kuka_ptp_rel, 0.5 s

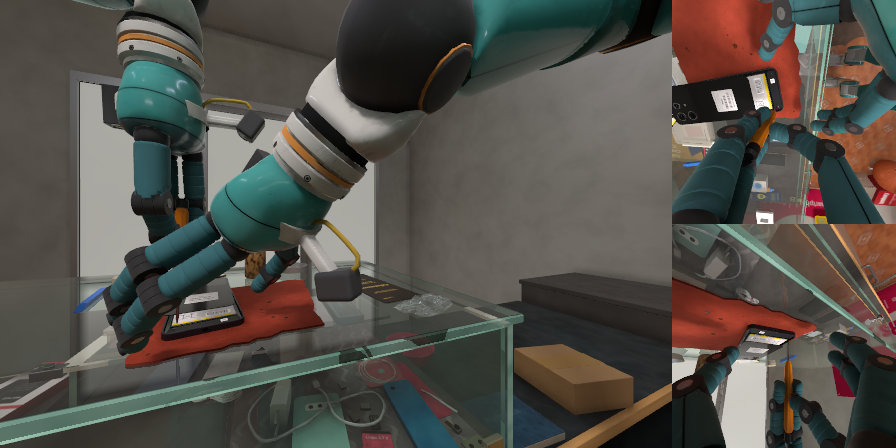R joints 117 59 -103 135 46 -46 -3, 425 -8 47, 56 46 -69, -63 77 0, 100, tips 0 -59 145, 12 58 147, -12 58 147. L joints 104 41 -65 94 -81 98 -107, 441 28 95, 7 -1 -100, -100 7 -7, 0, tips 0 -8 136, 12 -23 156, -12 -13 155. Torso joints 484. Base. Head -22 0. Camera 191 -34 114, 92 -38 0, -38 -92 0

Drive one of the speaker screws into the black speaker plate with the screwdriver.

R: PTP_REL {A1 0.13, A2 0.05, A3 0.05, A4 0.09, A5 0.05, A6 -0.08, A7 0.01}
R: GRIP(99.6)
L: PTP_REL {A1 4.89, A2 -5.03, A3 -5.32, A4 -8.01, A5 2.06, A6 1.41, A7 58.92}
